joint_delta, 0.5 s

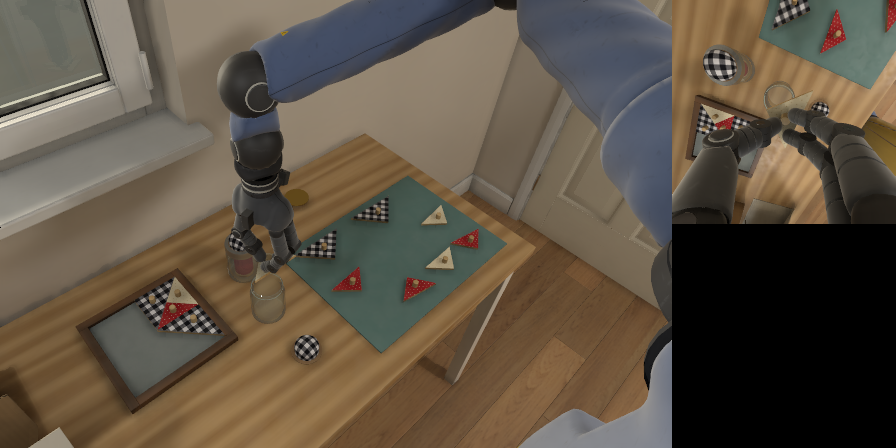R joints 94 60 -110 116 -74 -6 -35, 628 -385 964, -1 0 -100, -100 0 1, 3, tips 0 -14 176, 15 14 178, -15 9 177. Torso joints 836. Camera 266 100 1691, 29 -63 -72, -88 -47 6

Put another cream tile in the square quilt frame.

R471371490425539498554497t500503499i500496499m500500501 T495
